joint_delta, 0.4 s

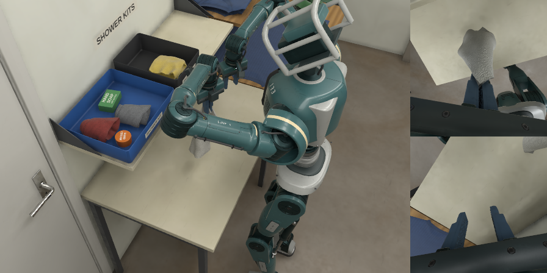R joints 101 46 -99 130 -89 87 -62, 346 -156 1084, 8 -5 -100, 57 82 0, 40. L joints 118 30 -103 119 -68 80 -125, 344 72 1147, -1 0 -100, -50 -87 0, 3. Torso joints 500. Base. Camera -107 1062 2255, 28 -59 -76, -91 -41 -1

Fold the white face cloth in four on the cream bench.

L500500500500500500499501 B500500500
